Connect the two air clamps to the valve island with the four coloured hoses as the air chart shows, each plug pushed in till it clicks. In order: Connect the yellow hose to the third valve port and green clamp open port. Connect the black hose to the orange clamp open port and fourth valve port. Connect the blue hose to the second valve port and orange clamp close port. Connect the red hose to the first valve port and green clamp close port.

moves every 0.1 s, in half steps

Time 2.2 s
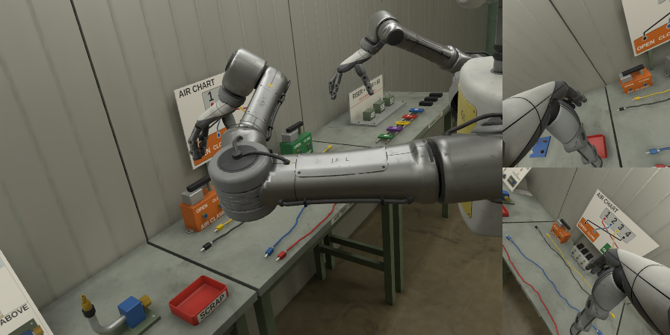C523 R570589586500600500406500533104t509490633i525612635m507613635r489613631e669585572 L465587489500600500595500467104t509510633i525388635m506387635r489387631e486567396

R502498497 L502498497
R502492497 L502494497
R502480497e499482502 L502482497e500484503
R501466496e499466502 L501464496e500468503
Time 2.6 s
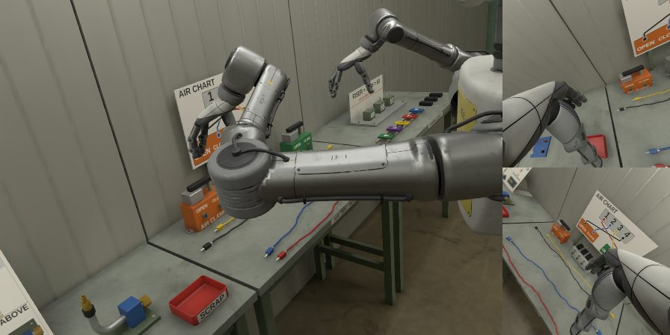C523 R570586586500600500406500533104t509490633i525612635m507613635r489613631e669584572 L465585489500600500595500467104t509510633i525388635m506387635r489387631e486566396

R501452496e496454502 L501450496e501456506
R502444497e495450503 L502446497e501452506
R502448497e496452502 L502450497e501454506
R502454497e499454502 L502456497e500458503
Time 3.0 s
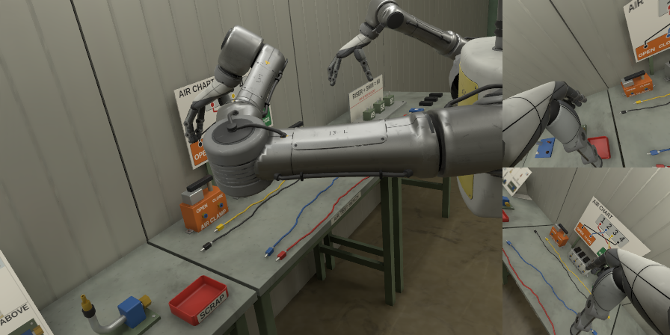C523 R570576586500600500406500533104t509490633i525612635m507613635r489613631e668574572 L465574489500600500595500467104t509510633i525388635m506387635r489387631e486556396

R500460497e499460502 L502462497e500464503
R500462497e499462502 L502462497e500464503
R501460496e499460502 L501460496e502464504
R504464495e500464500 L501464496e500466503
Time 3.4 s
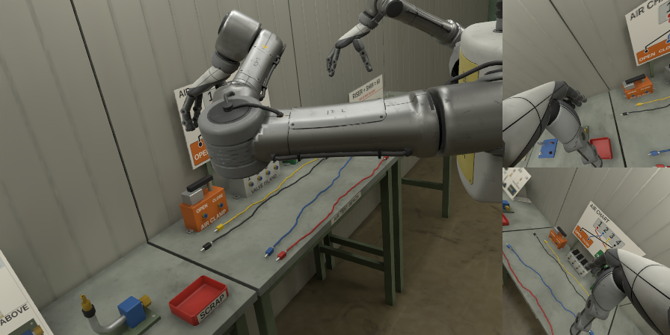C523 R570568586500600500406500533104t509490633i525612635m507613635r489613631e668566572 L465567489500600500595500467104t509510633i525388635m506387635r489387631e486548396

R502462497e500464500 L502464497e500466503
R502468497e501464498 L502468497e500466503
R502480497e501474498 L502480497e500478503
hold
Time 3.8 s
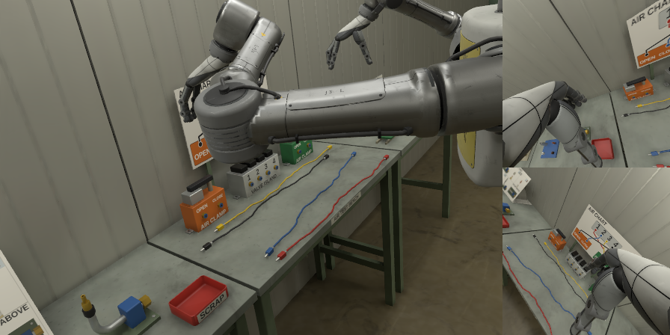C523 R570563586500600500406500533104t509490633i525612635m507613635r489613631e669560572 L465562489500600500595500467104t509510633i525388635m506387635r489387631e486542396

hold
hold
hold
hold
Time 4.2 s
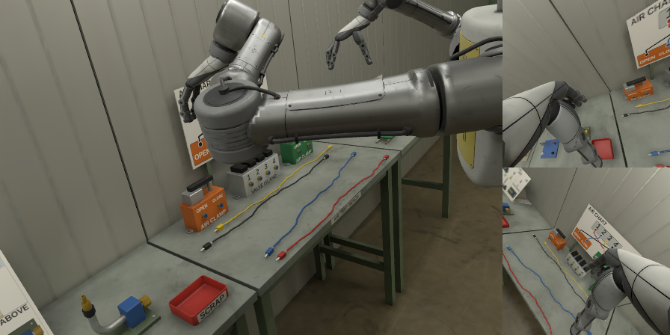C523 R570564586500600500406500533104t509490633i525612635m507613635r489613631e669560572 L465562489500600500595500467104t509510633i525388635m506387635r489387631e486542396

B501497497
B504489491
B508478483
B511468474
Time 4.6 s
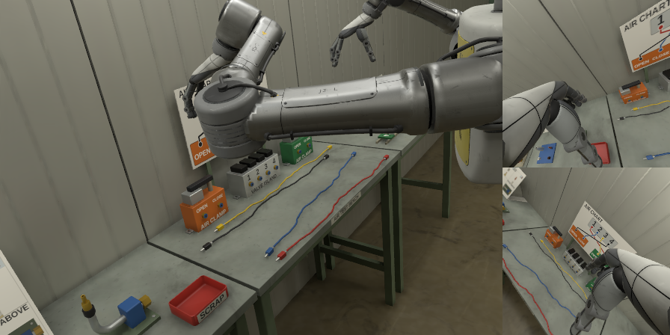C523 R575563593500600500407500536104t509490633i525612635m507613635r489613631e672560575 L467561499500600500593500464104t509510633i525388635m506387635r489387631e486542404

B514459467
B516452461
B517446456
B518443453
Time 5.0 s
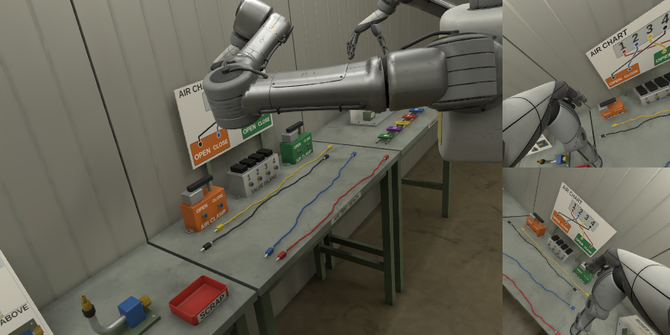C523 R593564617500600500411500545104t509490633i525612635m507613635r489613631e689560589 L476562535500600500589500455104t509510633i525388635m506387635r489387631e485542440

R504496493 B519441452
B519441453
B518444455
B516449458
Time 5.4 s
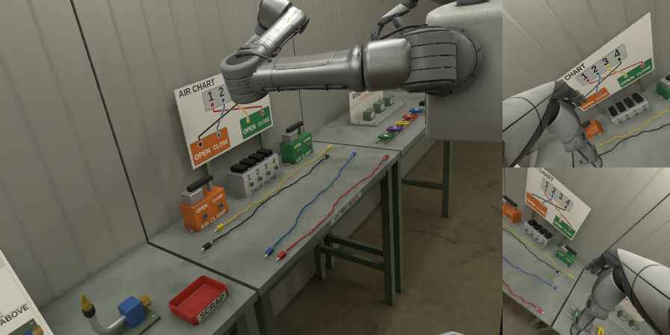C523 R625564648500600500419500558104t509490633i525612635m507613635r489613631e712560604 L496562584500600499581500442104t509510633i525388635m507387635r489387631e489542483

B514455463
B512463470
B510473478
B506483486
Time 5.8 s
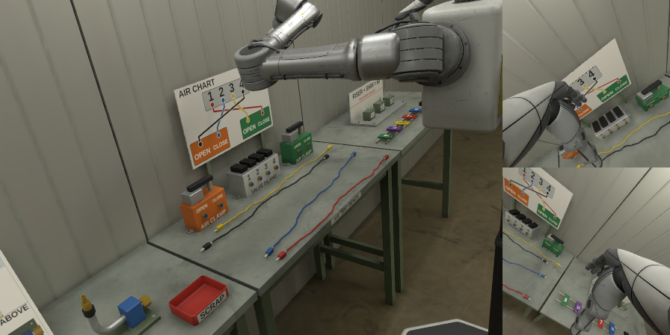C523 R643564662500600500424500565104t509490633i525612635m507613635r489613631e729560612 L510562608500600499576500435104t509510633i525388635m507387635r489387631e495542511

hold
hold
hold
hold
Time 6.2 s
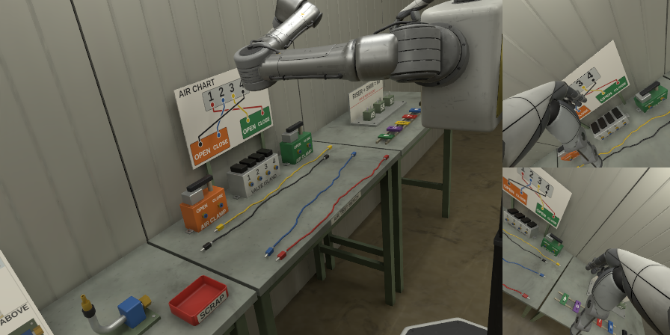C523 R643563661500600500424500565104t509490633i525612635m507613635r489613631e731559613 L510562608500600500576500435104t509510633i525388635m506387635r489387631e496542514

hold
L503500503
E510501
E535503
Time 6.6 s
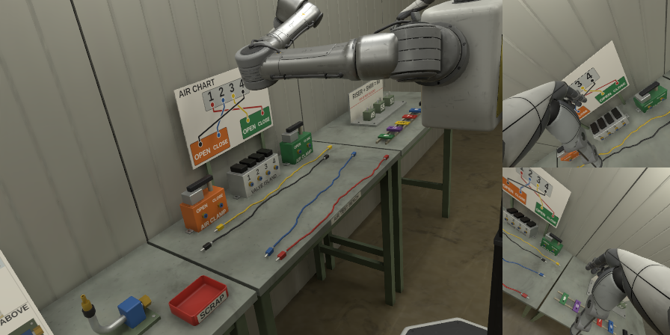C523 R644564662500600500424500565104t509490633i525612635m507613635r489613631e731560612 L511562610500600500576500435104t509510633i525388635m506387635r489387631e496542515

E569505
E596507
E607508
R501498498 L503498499 E596507
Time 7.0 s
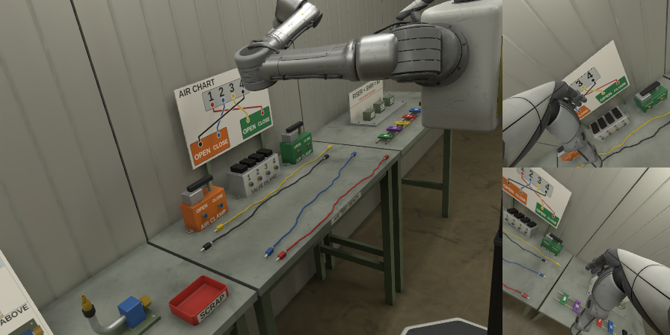C523 R644563662500600500424500565104t509490633i525612635m507613635r489613631e730560612 L510562609500600500576500435104t509510633i525388635m506387635r489387631e496542514

E566505
hold
hold
hold
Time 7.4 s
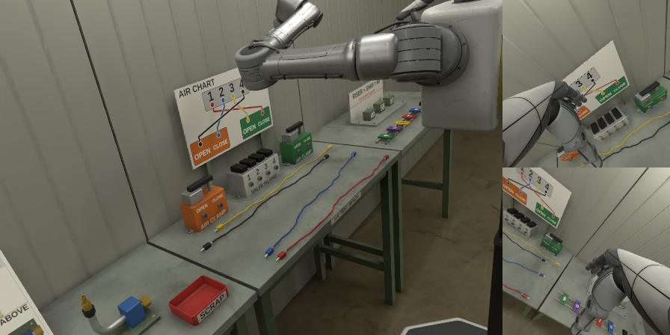C523 R644563662500600500424500565104t509490633i525612635m507613635r489613631e730560613 L511562609500600500576500435104t509510633i525388635m506387635r489387631e496542515

hold
hold
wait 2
Li499500500m500504500
Li497500500m499525496r499517501
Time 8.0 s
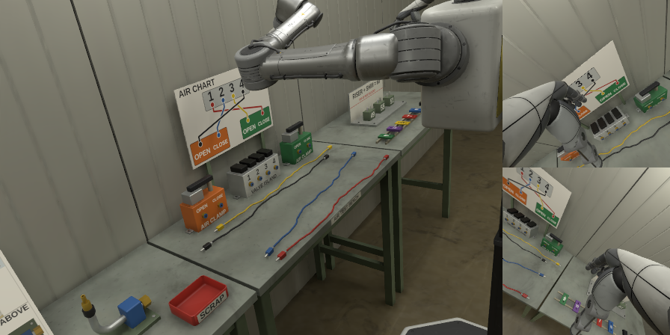C523 R644563662500600500424500565104t509490633i525612635m507613635r489613631e730560613 L511562609500600500576500435104t509510633i524387635m506390635r489387631e496542515

Li494500500m499554477r499546491
Li493500500m500556458r500566460
Lm501534454r501549443
Lm501512472r502521453
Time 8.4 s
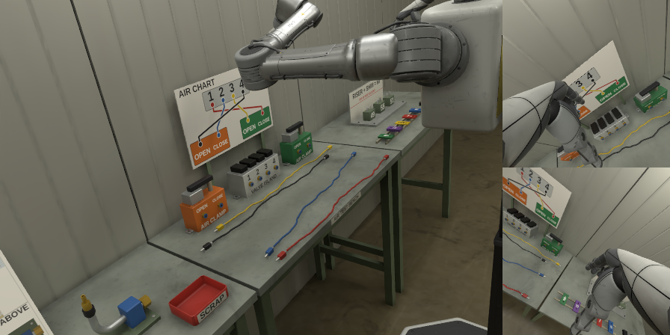C523 R644563662500600500424500565104t509490633i525612635m507613635r489613631e730560613 L511562609500600500576500435074t509510633i517389635m506451589r488457584e496542515

Lm501503490
Lm500502494r500499494
hold
Ri499500500m500496500
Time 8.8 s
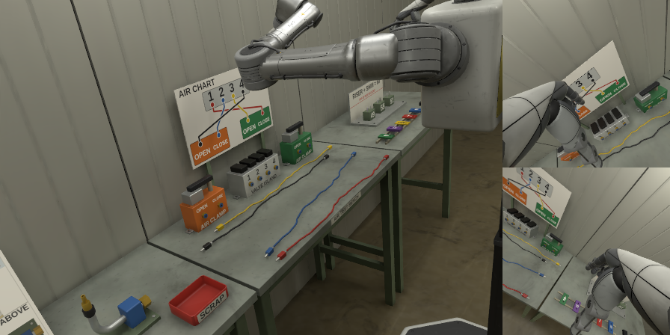C523 R644563662500600500424500565104t509490633i525612635m507613635r489613631e730560613 L511562609500600500576500435073t509510633i517389635m506453581r489456572e496542515

Ri497500500m499475496r499483501
Ri494500500m499446477r499454491
Ri493500499m500444458r500434460
Rm501466454r501452443
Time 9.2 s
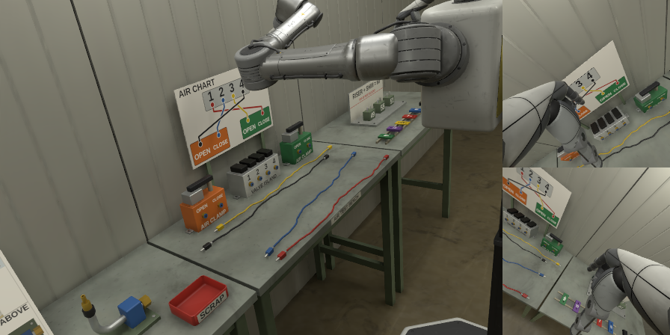C523 R644563662500600500424500565076t509490633i518612634m505553603r488551607e730560613 L511562609500600500576500435073t509510633i517389635m506453580r489456572e496542515

Rm501487473r502480453
hold
Rm500498494r500500494
Rr500500498
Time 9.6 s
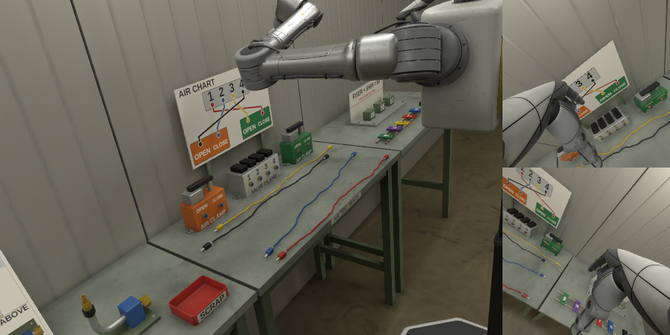C523 R644563662500600500424500565073t509490633i517612634m506547583r489544572e730560613 L511562609500600500576500435073t509510633i517389635m506453580r489456572e496542515

Rm500500496
hold
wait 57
R489510499502500499500t500503501i499493502 L491510487498500501500t500497501i499502501
R477524504503500497500t501507501i499490502 L481524477497500503500t501493501i499505501
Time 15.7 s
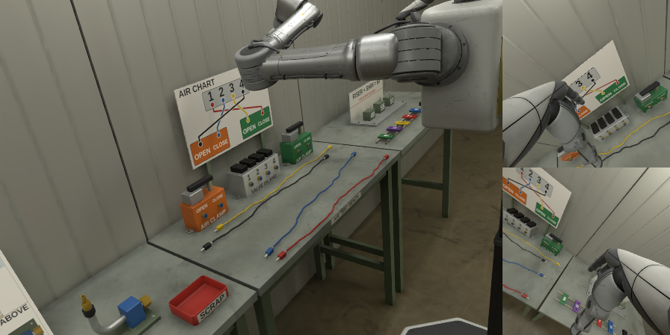C523 R643564662500600500424500565072t509490633i516611634m506547580r489544571e730559613 L510562608500600499576500435072t509510633i517390635m506453580r489456572e496542514

R460538508506498498500t502510501i500488501 L467542465495500504500t502490501i500508501
R448550513509498495500t502510500i500489500 L457554455495500507500t502490500i500509500
R435566519510500494500t501509500i500490500 L448570445494502508500t501491500i500510500
R426578521512500495500t502509500i500490500 L440580438491502508500t502491500i500510500
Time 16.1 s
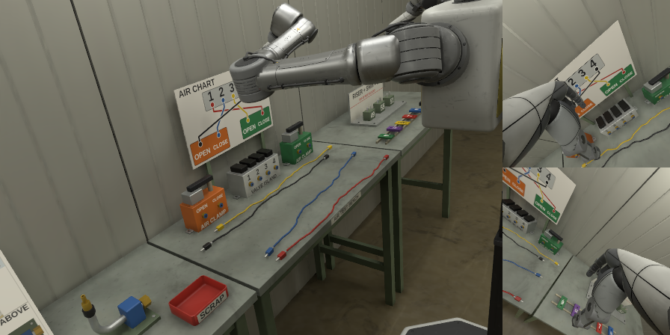C523 R633575666504600504424501565052t511503634i516595636m506547580r489544571e727555617 L501574600495600496576501435053t511497634i516401636m506453580r489456572e491549505

R420586523512498495500t502510500i500490500 L436584434491502508500t502490500i500510500
R420586523512498495500t501509500i500490500 L436584434492502509500t502490500i500510500e477534427
R421584525512498495500t502509500i500490500e438498550 L437584433494500508500t502491500i500510500e486514459
R426580524513498497500t501509500i500489500e429550550 L437584433492500506500t502491500i500510500e487536432
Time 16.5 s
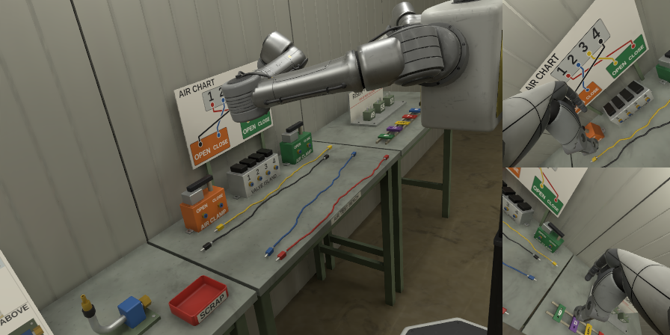C523 R616593672510599512423500564034t513514634i516583636m506547580r489544571e717549626 L487592587489599489575501434035t513485634i516414636m506453580r489456572e487556490

R424580522512498498500t501509500 L439584434494502508500t501492500i500510500e491546431
R422582522510500497500t501507500i500494500 L437586433494502508500t501493500e494540434
R422580522510498497500t501508500i500495500 L436582434492500509500t501492500i500507499
R420580521512498495500t500502499i500495499 L436584434491500508500t500502500i500504499
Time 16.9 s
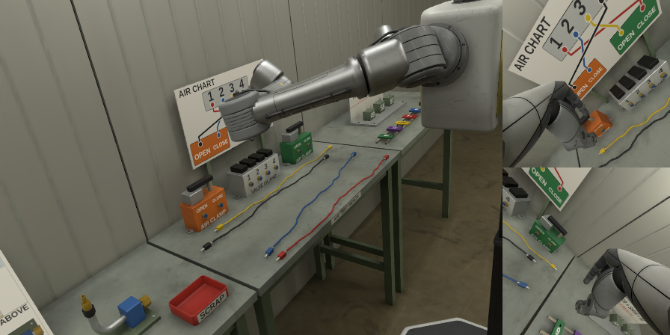C523 R601611678514597518423499563020t514524634i516574636m506547580r489544571e701568634 L474610573483597484574502433021t514476634i516424636m506453580r489456572e485564476

R420580521512498495500t501515496i502481495m500500498r500500498 L437584435494502508500t500492498i501514497m500500499r500500498
R420580521512498495500t500501500i500499500m500501500r500499500 L436584434494502508500t500499500i500501500m500499500r501500500
R423582521512498495500t500501501r500500501 L437586433492500509500t501496500i500500501
R423582524512498495500t499503500i500499500m500501500r500501500 L439584434492500509500i500498501m500500501e507526459
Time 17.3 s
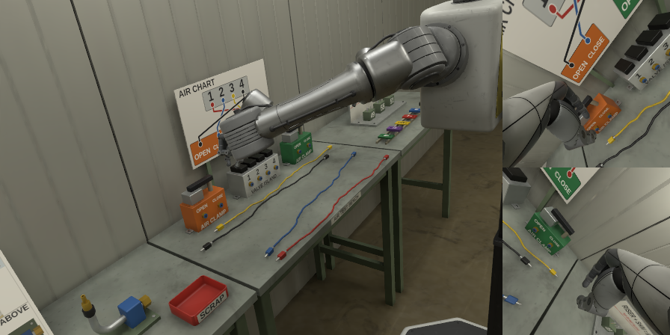C523 R585628684518595525422498562012t515529634i517568635m507547580r489543571e682585635 L460628560477595478574502432015t515473634i517429635m507453580r490456571e486571464

R421584525512498495500t500500501i499504501m500500501r500501500 L438586437494502508500t501484496i502517495m500500498r500500498e509524464
R423586524512498495500i499503500m500499500 L439586441494502508500t500499500i499500500m500500501r499500500e511528472
R432586522512498495500 L450586453494502508500t500502501i499495501m500500501e512536487
R443582520510500497500t500499500r500499500 L460580468497502508500r500500501e513538502
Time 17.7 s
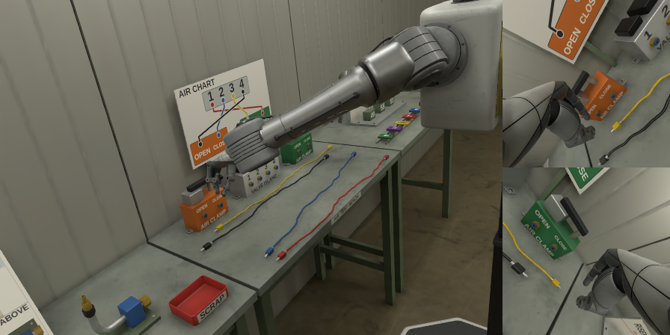C523 R569646689522592532421498561013t515530634i516570635m507547580r489544571e664596633 L447646548472592473573502432009t516468634i517432635m507453580r489456571e488576458

R462576517509500498500 L474572488497500508500
R475564514507498499500 L486562502497500505500
R485550510504498499500 L494548508498500504500
R490536506504500499500 L497534508
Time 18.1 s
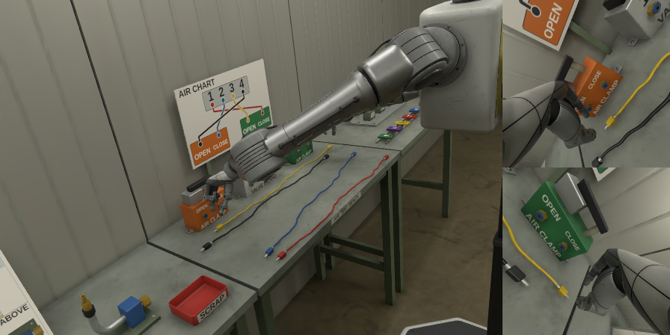C523 R563659693524591535421497561013t515530634i516571635m507547580r489543571e653602629 L443659547469590471573503431013t515471634i517429635m507453581r489456571e491584461

R497520503 L498518504500502503500
R499506498
hold
hold
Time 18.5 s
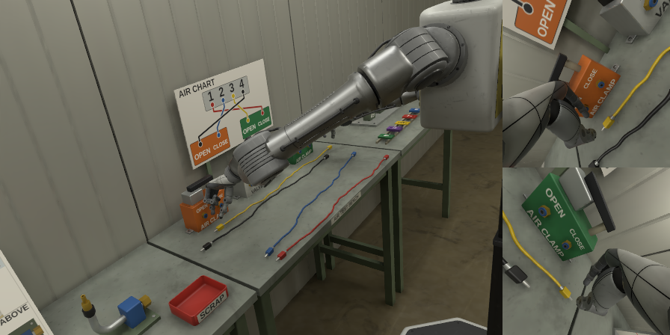C523 R562662694524590536421497561013t515530634i516571635m507547580r489543571e651603628 L442663548467590471572503431013t515471634i517429635m507453581r489456571e492586462

hold
hold
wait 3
R503496497 L503496497
R505494496
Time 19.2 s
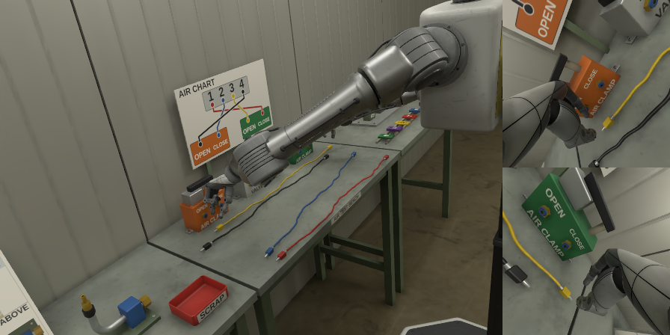C523 R562662694524590537421497561013t515530634i516571635m507547580r489543571e652603628 L442662548467590471572504431013t515471634i517429635m507453581r489456571e492586462

L503496497
hold
hold
hold
R500512500 L500510500500496500500
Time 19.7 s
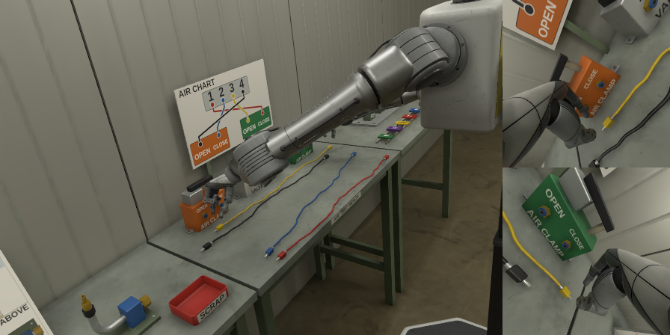C523 R562662693524590536421497561013t515530634i516571635m507547580r489543571e652603628 L442662548467590471572504431013t515471634i517429635m507453581r489456571e492585462

R500526503500504500500 L501524502500494500500
R498536504500506500500 L501538504500490500500
R497540505500506500500 L498540507500490500500
R500538503 L498538504500492500500e514522532
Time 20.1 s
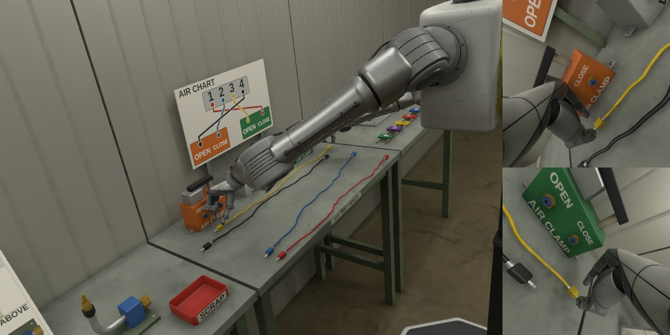C523 R562671695526590535423497564013t515530634i516571635m507547580r489543571e648606626 L442670549470590468577503436013t515471634i517429635m507453581r489456571e494590467

R502532499501502502500 L502532499e511516522
R503522497 L503524497
R502516496 L504516499
L502508499
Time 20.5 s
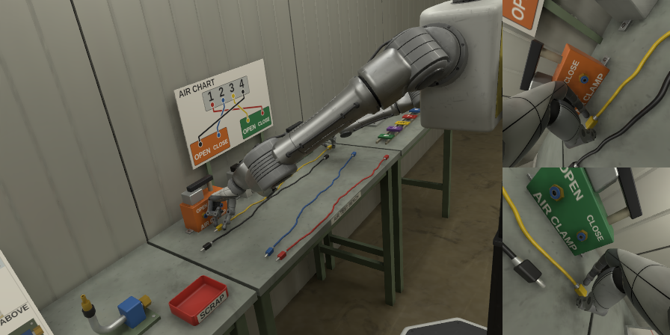C523 R562675695526590535424496565013t515530634i516571635m507547580r489543571e646608624 L442675549470590468577503437013t515471634i517429635m507453581r489456571e496593469

R502502499
L500498497
hold
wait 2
Rt501504500i500498500 Lt501495500i500503500
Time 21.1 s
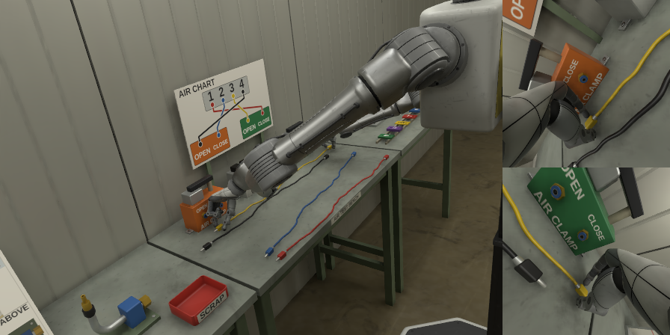C523 R562676695526590535424496564013t515530634i516571635m507547580r489543571e646608623 L442676549470590468577503437013t515471634i517429635m507453581r489456571e496593469

Rt501505500i500496500 Lt501494500i500504500
Rt501505500 Lt501494500i500504500
Rt500504500i500496500 Lt501495500i500505500
Rt501504500i501496500 Lt501496500i500505500
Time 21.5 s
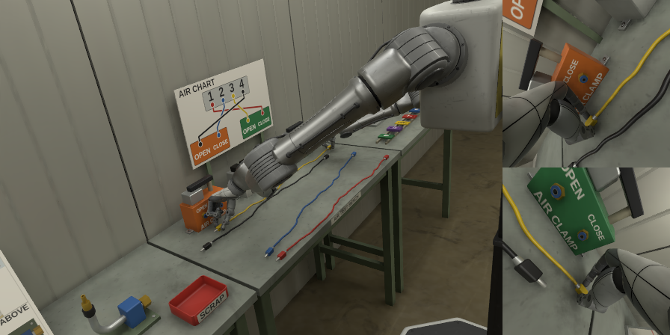C523 R562676695526590535424496564006t516535634i517567635m507547580r489543571e646608623 L442676549470590468577503437005t516464634i517434636m507453580r489456571e496593469

Rt501504500i501496500 Lt501496500i501505500
Rt500502500i500498500 Lt500493498i501507498m500500499
Rt501513496i502487496m500500499r500500499 Lt502479492i504521492m500500497r500500497
Rt503527488i505474488m500500497r500500497 Lt504466484i506533483m500500496
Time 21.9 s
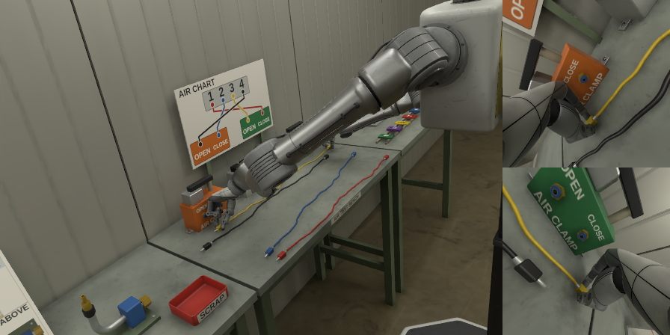C523 R562676695526590535424496564002t516537634i517565636m507547580r489543571e646608623 L442675549470590468577503437001t516462634i518436636m507453579r489456571e496593469

Rt505537481i507465480m500500496 Lt505463481i507536480r500500497
Rt504535482i507466481r500500497 Lt504463481i506537479m500500497r500500497
Rt504536482i507465481m500500497r500500497 Lt505464482m500500497r500500497
Rt504536482m500500497r500500497 Lt504464482m500500497r500500497
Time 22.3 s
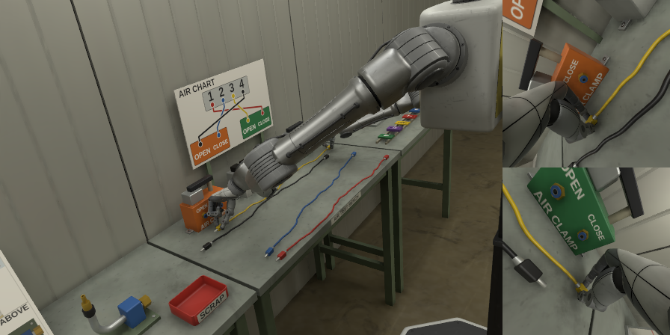C523 R562676695526590535424496564000t517539634i517563635m507547576r489543567e646608623 L442675549470590468577503437000t517460634i518436635m507453575r489456566e496593469

Rt504535482m500500497r500500497 Lt504464482m500500497r500500497
Rt504536482m500500497r500501497 Lt505464482m500500497r500499497
R502486496t504535482m500500497r500501497 L503488497t505464482m500500497r500499497
R503470495500498500500t504535482m500500497 L505470496500502500500t505464482m500500497r500499497
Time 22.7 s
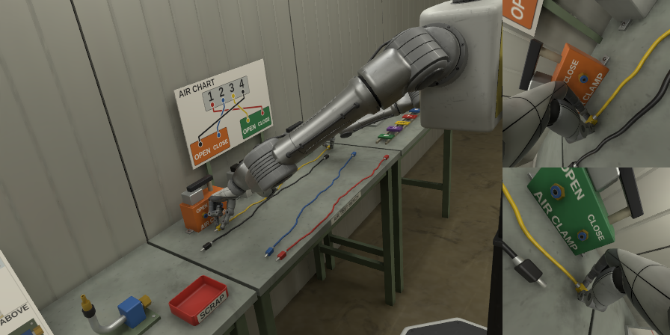C523 R562675695526590535424496564000t517539634i518563635m507547572r489544563e646608624 L442675549470590468577503437000t517461634i518436635m507453571r489455563e496593469

R505446493500496500500t504535482m500500497r500501498e518476521 L507446496500504500500t505464482m500500497r500499498
R508426491500494500500t504535483m500501497 L510426494502506499500t505464482m500499497
R526416478500492500500t504535483r500501499 L527418479502508499500t505464482r499499499e475452455
R553420455497490500500t504535483r500502499 L555422456500512500500t505464482e477452433
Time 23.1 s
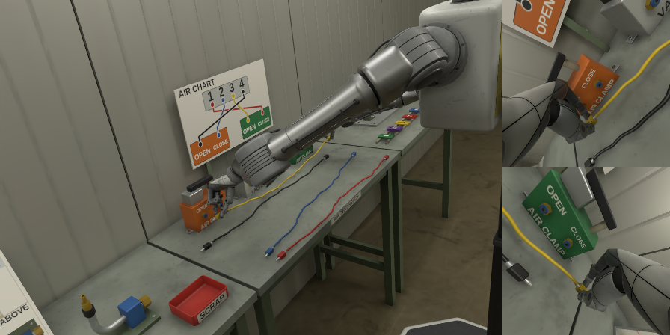C523 R564662693524590537421496561000t517539634i518563635m507548568r489545561e655603628 L444662547469590470574504433000t517461634i518436635m507452568r489454561e492586462

R579438433497488500500t504535483m500501499 L579440435500512500500t505464482e488464418
R594468420499488498500t504535483 L594468420499510498500t505464482e501480415
R600490414499490498500t505535483 L600490414499510498500t505464482e511490417
R602500416499490498500t505535483 L600500414499510498500t505464482e516494420
